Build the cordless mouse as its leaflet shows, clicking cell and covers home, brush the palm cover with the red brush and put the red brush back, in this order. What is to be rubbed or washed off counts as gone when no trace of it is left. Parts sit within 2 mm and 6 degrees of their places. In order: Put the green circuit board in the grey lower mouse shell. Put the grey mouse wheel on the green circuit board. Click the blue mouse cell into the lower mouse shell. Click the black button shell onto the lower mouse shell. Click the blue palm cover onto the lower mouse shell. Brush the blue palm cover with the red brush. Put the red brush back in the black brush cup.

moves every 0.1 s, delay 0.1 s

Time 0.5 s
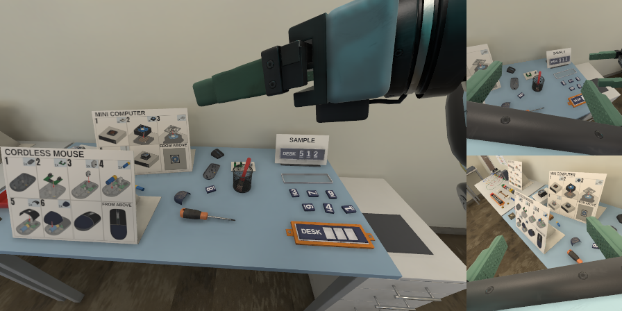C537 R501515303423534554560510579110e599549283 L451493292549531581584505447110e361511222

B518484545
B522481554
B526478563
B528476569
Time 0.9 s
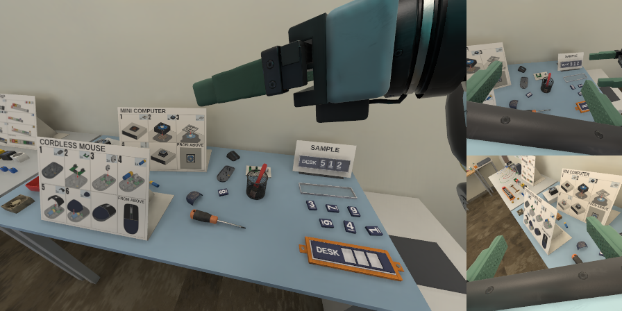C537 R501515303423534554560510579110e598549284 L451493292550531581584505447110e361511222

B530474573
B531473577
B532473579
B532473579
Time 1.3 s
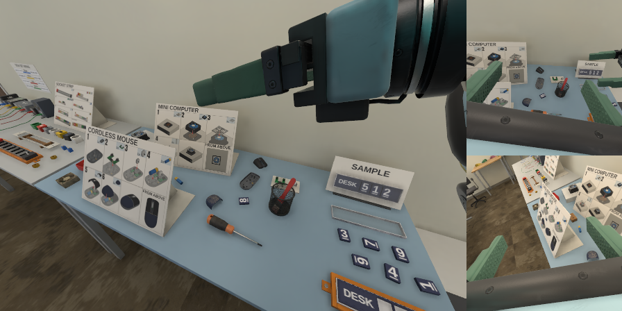C537 R501515303423534554560511580110e598549284 L451493292550531581584505446110e361511222

B530474575
B529476571
B526478565
B523480557
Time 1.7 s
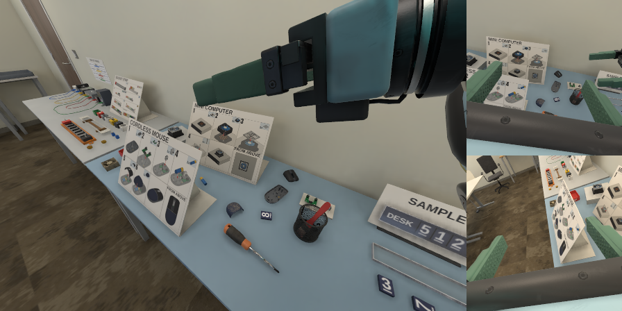C537 R501515303423534554560511580110e598549284 L451493292549532581584505446110e360511221

B520482549
B516486539
B511490528
B506494517
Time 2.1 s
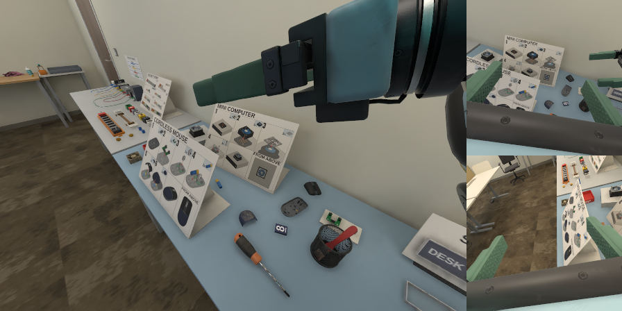C537 R501515303423534554560511579110e598549283 L451493292549532581584505447110e360511221

hold
hold
hold
hold
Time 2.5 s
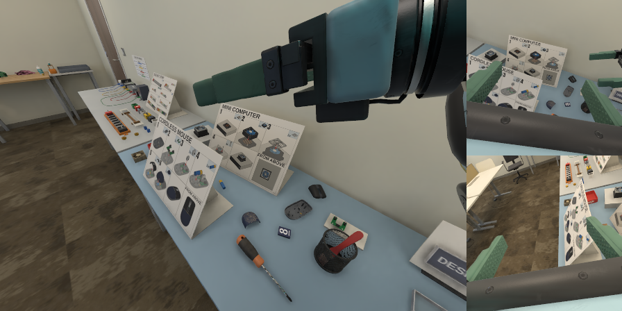C537 R501515303423534554560511579110e598549284 L451493292549532581584505447110e361511221

hold
R501501501
R505507510496503499500
R514522528489510499500e509505495
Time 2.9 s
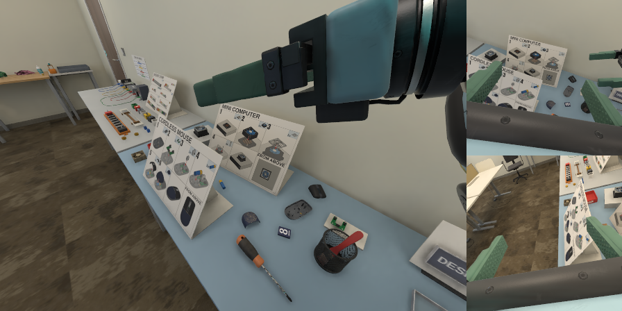C537 R501515303423534554560511579110e598549284 L451493292549532581584505447110e361511221

R529544550480520498500e517510490
R549567566472529496500e522514486
R571588572467536495500e529517480
R591606565464542494500e532518475
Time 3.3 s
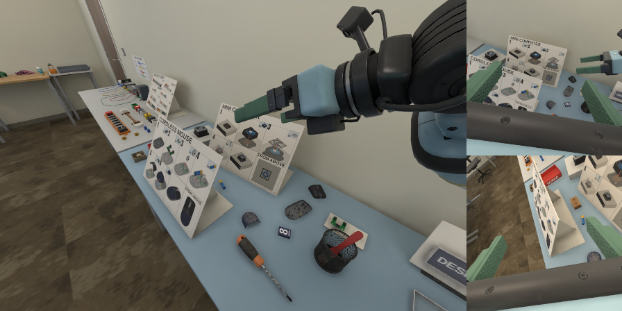C537 R517538326445557561583530548110e605553280 L451493292549532581584505447110e361511221

R609615548464547492500e532517472
R619616525466548490500e530516470
R619608502470545489500e527514470
R605587485476539489500e522509474
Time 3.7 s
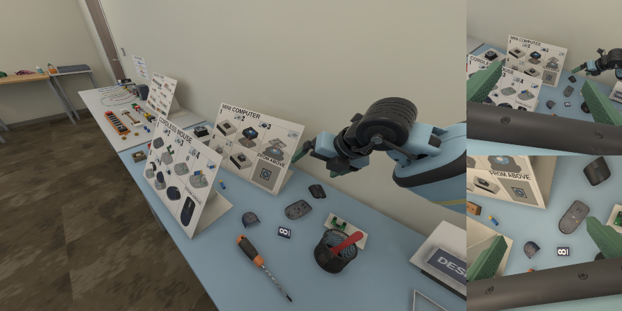C537 R570592342497592540590520462110e621563265 L451493292549532581584505447110e361511221

R585566478481531489500e517507479
R555540481488520492500e510504487
R526517489495510496500
R507504497
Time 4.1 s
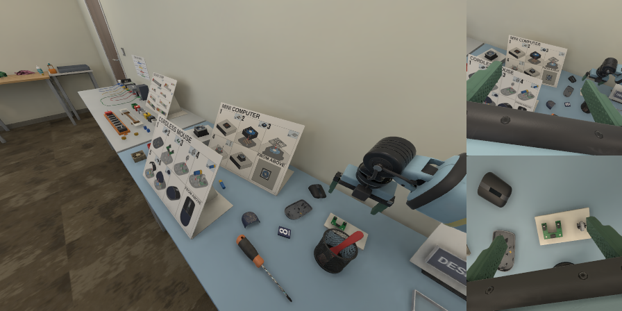C537 R596611334517597520574501432110e626564258 L451492292549532581584505447110e361511221

hold
hold
R499501500499500499460
R498510499499500499460
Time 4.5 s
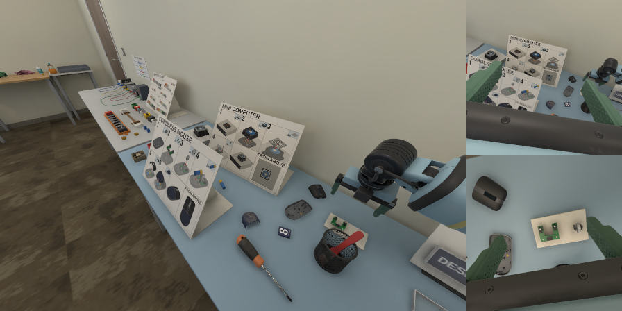C537 R596611334517597519573500432110e626565258 L451493292549532581584505447110e361511221

R497520498500500500460
R496528497500501500461
R496530497
R497527497
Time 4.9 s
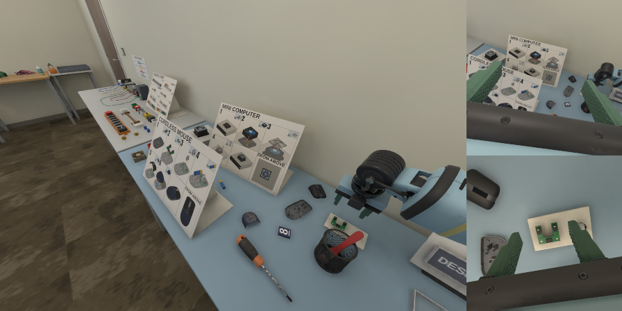C537 R595622333518597518573499431054e625569257 L451493292549532581584505447110e361511221

R498520498
R498511499
hold
hold
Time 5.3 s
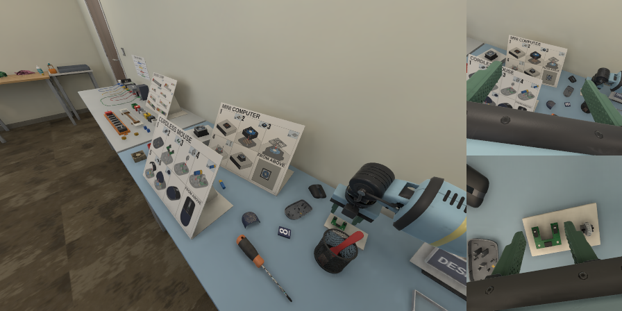C537 R594628332518597518573499431054e625571257 L451493292549532581584505447110e361511221

R500500500
R500501500
R500506500500501500500
R500512501
R500513501
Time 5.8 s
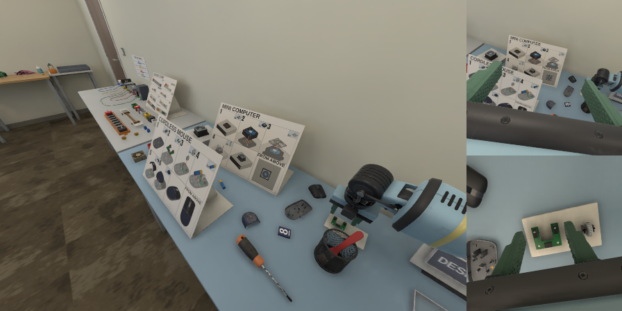C537 R594630332518597518572499431054e625572257 L451493292549532581584505447110e361511221

R500510500
R500506499
hold
hold
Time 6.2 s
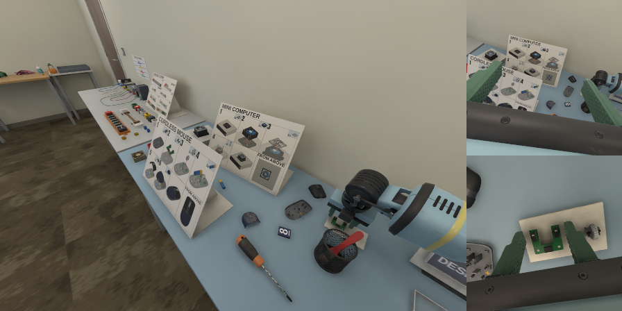C537 R594633332518597518572499431054e624574257 L451493292549532581584505447110e361511221

R500500500500500500477
hold
hold
hold
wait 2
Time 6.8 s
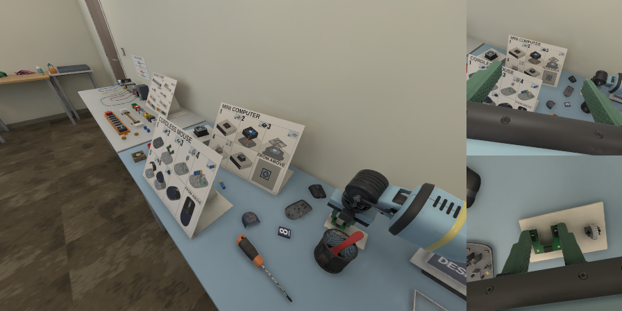C537 R594633332518597518572499431036e624574257 L451493292549532581584505447110e361511221

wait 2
R500491500
R499481501500501500500
R492473507500505500500
R482473513500508500500
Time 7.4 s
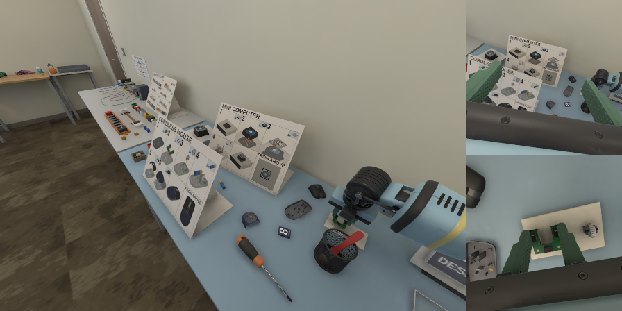C537 R593628332519597518571499430036e623572259 L451493292549532581584505447110e361511221

R471481522500511500500
R463491528499513500500e464497536
R460503530499513500500
R464512527500512499500
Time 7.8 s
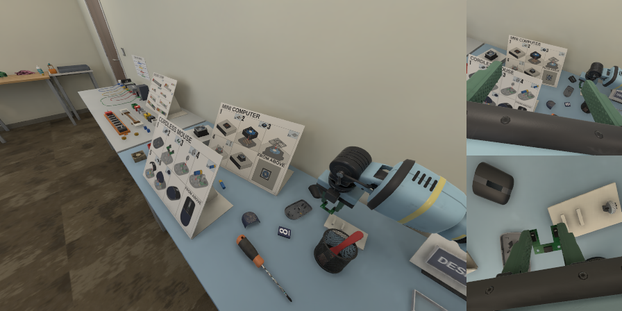C537 R580621343521597514558499419036e609571273 L451493292549532581584505447110e361511221

R474520518500510499500
R486520510500506500500
R495514504501503500500
R499506501
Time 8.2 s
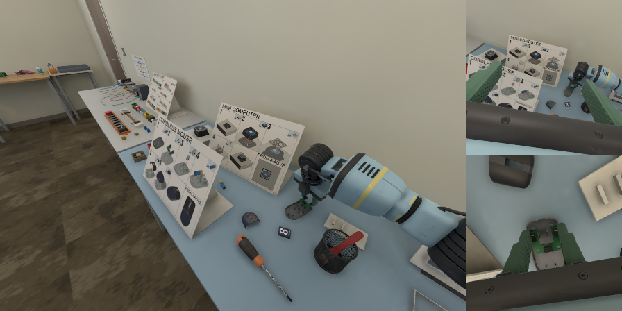C537 R571629350524597511547498412036e599574279 L451493292549532581584505447110e361511221

R500501500500500500500
hold
hold
R500505501
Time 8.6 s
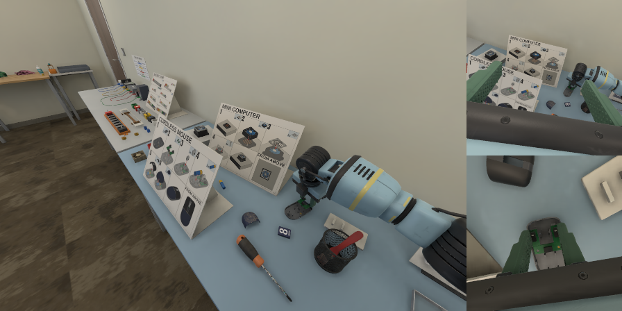C537 R571630350524597511547498412036e599574279 L451493292549532581584505447110e361511221

R500509501501499501500
R500510501
R500507501
R500504500
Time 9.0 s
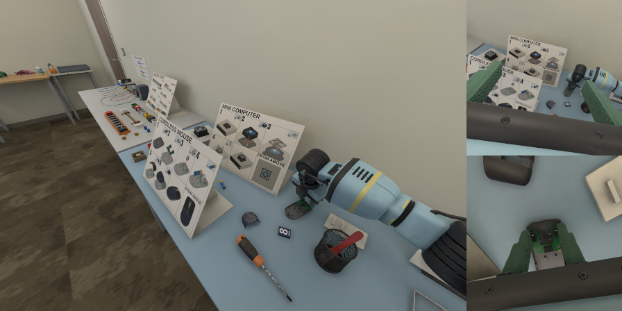C537 R571633350523597512548500412036e598575278 L451493292549532581584505447110e361511221

hold
hold
hold
R500501500500501500500
R500503500500502500500
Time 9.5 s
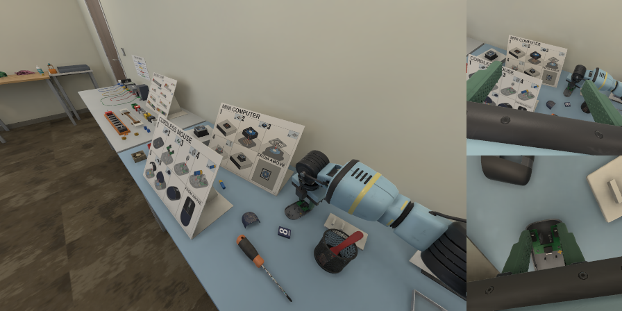C537 R571634350523597512547500412036e598576278 L451493292549532581584505447110e361511221

R500505499
R500506499
R500504500
hold
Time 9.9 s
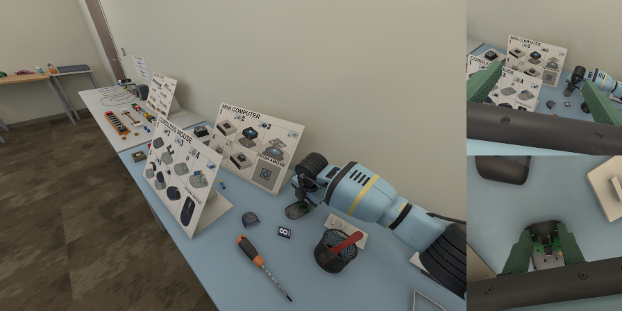C537 R571636350523597512546500411036e598577278 L451493292549532581584505447110e361511221

R500500500
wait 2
R500500500500500500510
R500500500500500500508
hold
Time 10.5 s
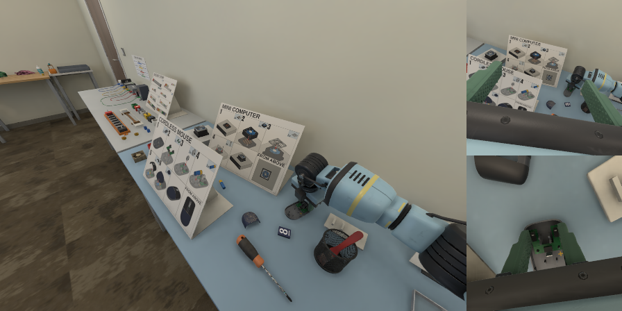C537 R571636350523597512546500411044e598577278 L451493292549532581584505447110e361511221

hold
hold
hold
R500490500
R502480498500499500480
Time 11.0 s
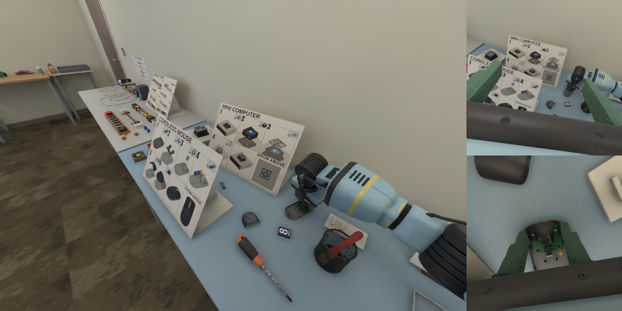C537 R571634350523597512546500411044e598576278 L451493292549532581584505447110e361511221

R509473492500497500500
R519473483500494499500
R529477474500492500500
R536484467499490500500
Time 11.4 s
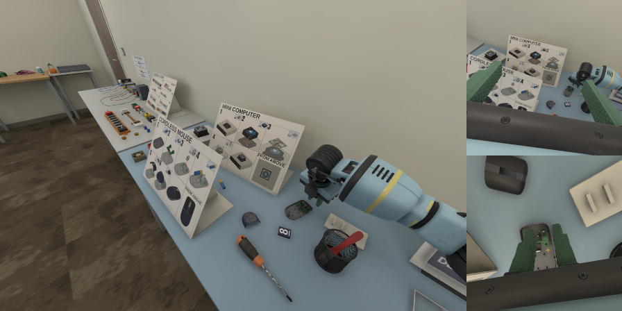C537 R578623343522596514553500415024e610572272 L451493292550532581584505446110e361511221

R540490464499489500500
R539495463500489500500
R539501464500489500500
R537507466499490500500
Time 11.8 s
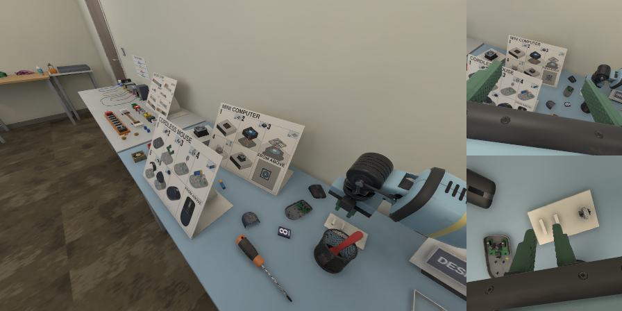C537 R595621327520596517567500425024e627569254 L451493292550532581584505446110e361511221

R528513475499493500500
R517516484500495500500
R507512493500497500500
R503504498
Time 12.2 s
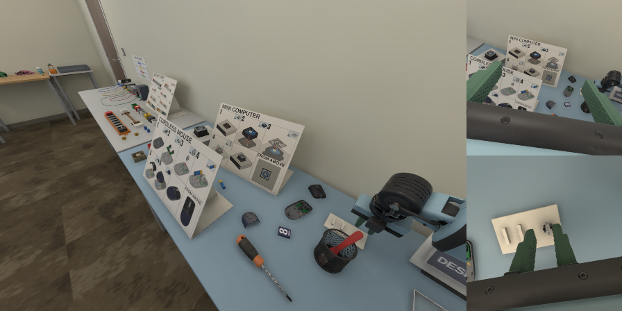C537 R603626320518597519573500431024e633569244 L451493292549532581584505447110e361511221

hold
R500500500
R500501500
R500507500
R501513500500501501500
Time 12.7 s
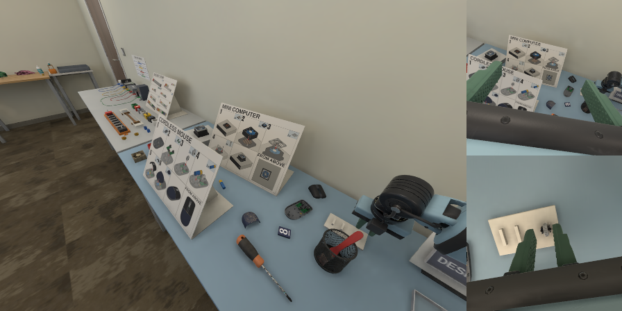C537 R604627319518597519573499431024e633569244 L451493292549532581584505447110e361511221

R501514500
R500511500e500500500
hold
R500501500
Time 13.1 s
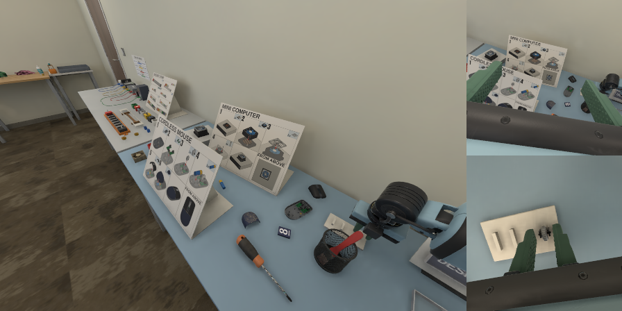C537 R604632319518597518572500431024e633570244 L451493292549532581584505447110e361511221

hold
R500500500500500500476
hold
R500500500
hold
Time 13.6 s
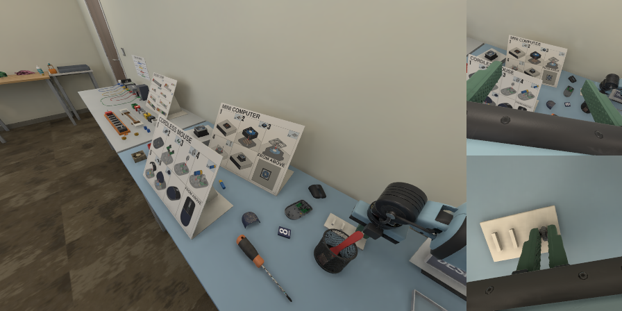C537 R604632319518597518572500431006e633570244 L451493292549532581584505447110e361511221

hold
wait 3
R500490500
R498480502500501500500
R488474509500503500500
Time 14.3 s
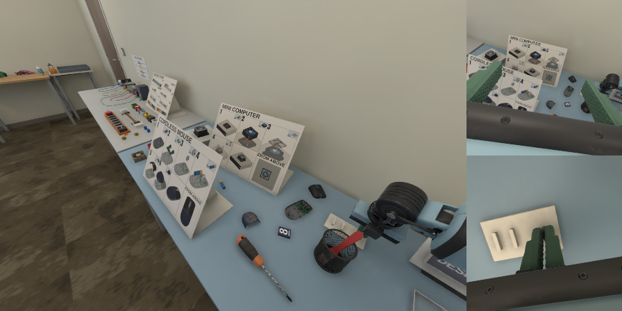C537 R604630319518597518572500431005e633569244 L451493292549532581584505447110e361511221

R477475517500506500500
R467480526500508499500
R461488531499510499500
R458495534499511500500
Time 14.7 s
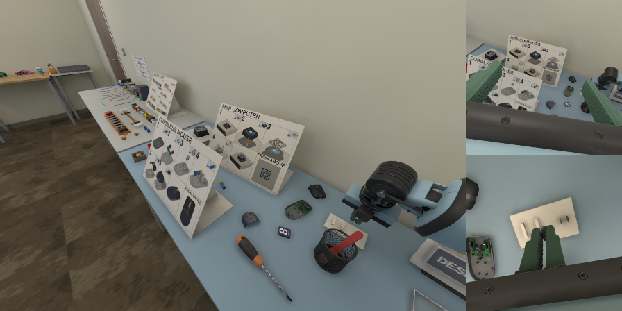C537 R593620328520597517565500424006e624569259 L451493292549532581584505447110e361511221

R457500535500510500500
R457506533501510500500
R460510531501509500500
R470515523500507500500
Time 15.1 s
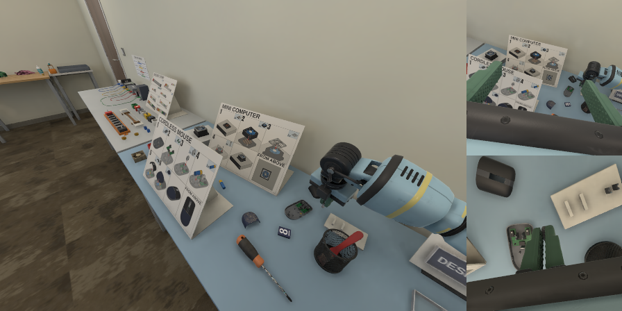C537 R577620341522597513553499416005e610571272 L451493292549532581584505447110e361511221

R481518514500505500500
R492513507
hold
hold
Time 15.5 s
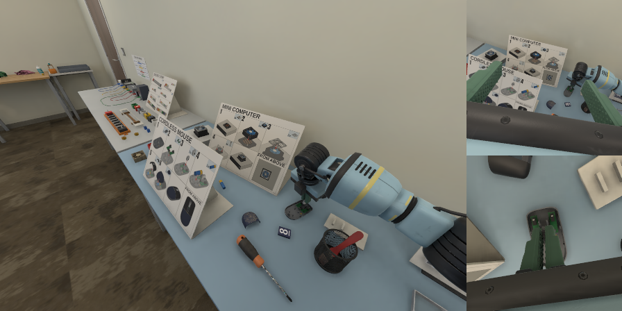C537 R567626348523597511547499412005e598574279 L451493292549532581584505447110e361511221

hold
R504503502
R508506505501500501500
R506509504
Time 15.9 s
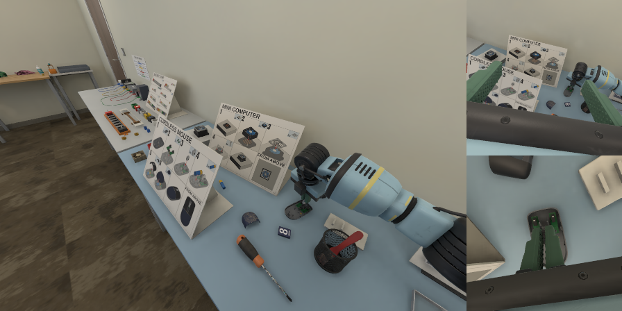C537 R568627349523597511547499412005e599574279 L451493292549532581584505447110e361511221

R502509501
R500506500
hold
hold
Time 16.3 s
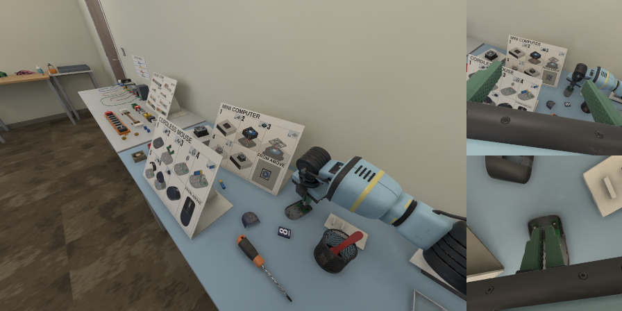C537 R570630350522597512547500412005e599575278 L451493292549532581584505447110e361511221

hold
R500501500
R500503500
R500504500
R500504500
R500504500
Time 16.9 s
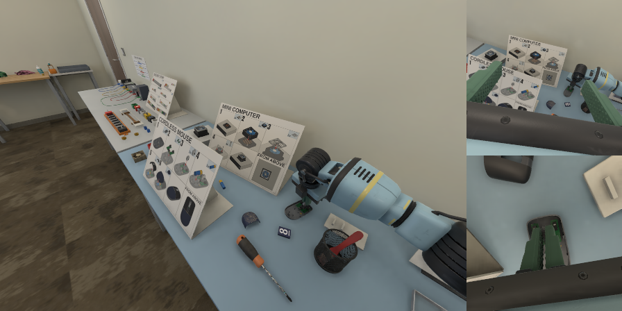C537 R570631350522597512547500412005e599576278 L451493292549532581584505447110e361511221

R500504500
hold
R500500500
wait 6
R501499500
hold
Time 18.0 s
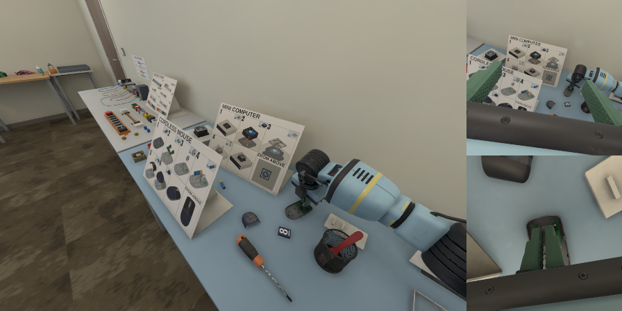C537 R570632350522597512547500412005e599576278 L451493292549532581584505447110e361511221

R500500501500500500510
hold
R500500500
hold
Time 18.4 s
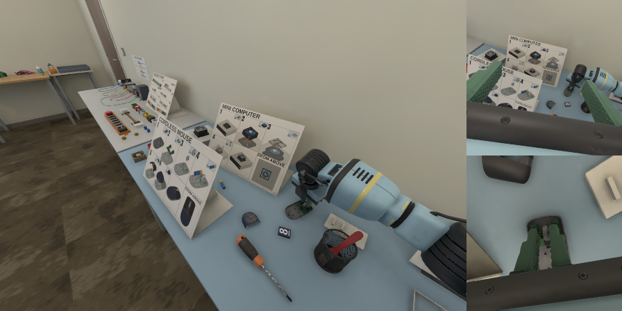C537 R570632350522597512547500412015e599576278 L451493292549532581584505447110e361511221

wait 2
R500491500
R498483501500499499500
R487480505501493497500
R474484509503486496519
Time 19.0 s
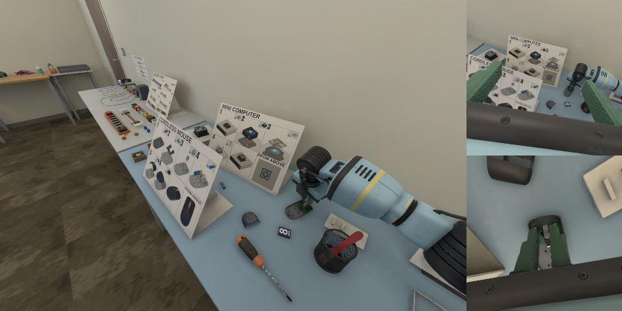C537 R569627350523596513548500412015e598573279 L451493292549532581584505447110e361511221

R463489515505479494500
R456494518506475493500
R454497518507473493500
R455499518508472493500
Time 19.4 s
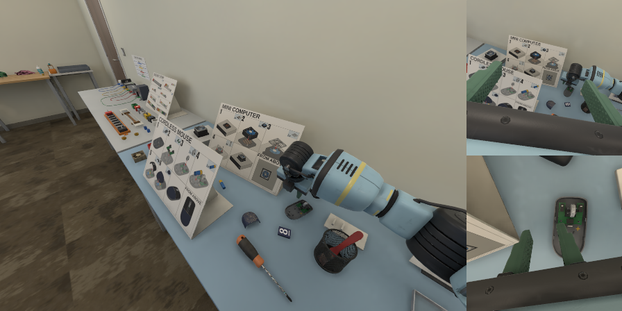C537 R555624356525594525570500429034e591572283 L451493292549532581584505447110e361511221

R456500518509472494500
R456501517510472496500
R457501517511472497500
R456502517511471498500
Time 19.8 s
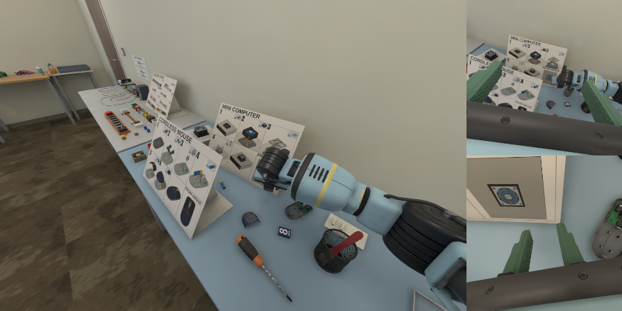C537 R536623364518587546593500464034e582571286 L451493292549532581584505447110e361511221

R456503516510472499500
R455503515510472500500
R453504516511472502500
R452505516511472503500
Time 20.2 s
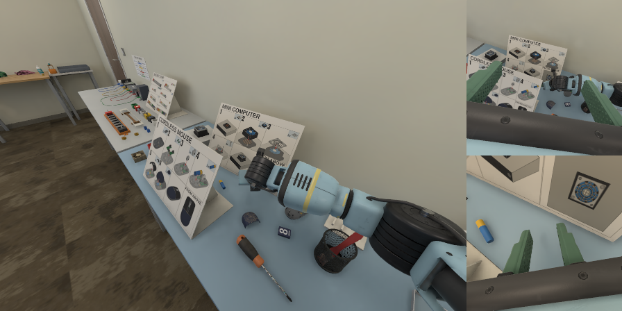C537 R514625372493577563599500511034e575574287 L451493292549532581584505447110e361511221

R451507516510473503500
R452509516508474504500
R461511513506480504500
R475510510505487503500
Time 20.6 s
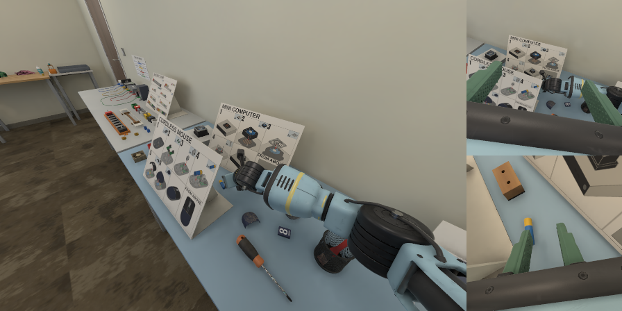C537 R493628379464568564587500549034e562576288 L451493292549532581584505447110e361511221

R488506506503493502500
R497502502
Re501497501
hold
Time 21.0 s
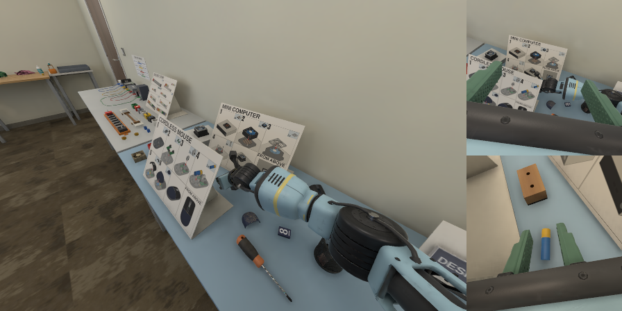C537 R488630381457565563583500556034e559576288 L451493292549532581584505447110e361511221

hold
R499508499500500501500
R498515498
R498517498
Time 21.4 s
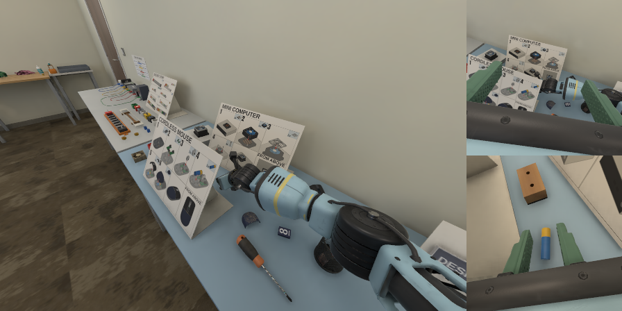C537 R488633380457564563583500556034e558578287 L451493292549532581584505447110e361511221

R499514499
R500508500
R500503500
hold
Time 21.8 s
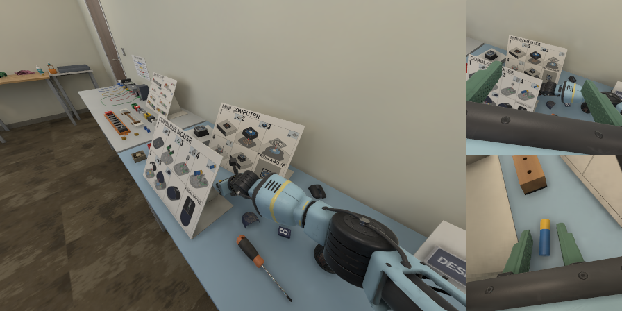C537 R488637380457564563583500556034e556579286 L451493292549532581584505447110e361511221

R500500500500499500474
hold
hold
R500500500
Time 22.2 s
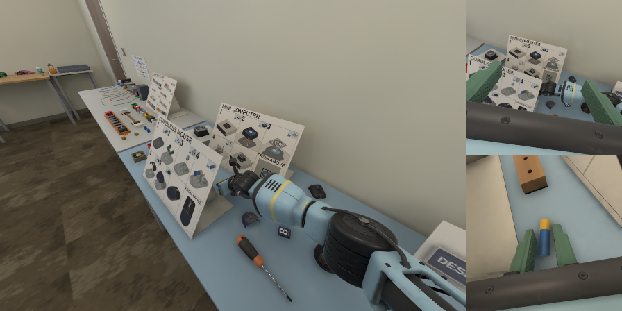C537 R488637380456564563582500557017e556579286 L451493292549532581584505447110e361511221

hold
hold
R500500500500501500495
hold
hold
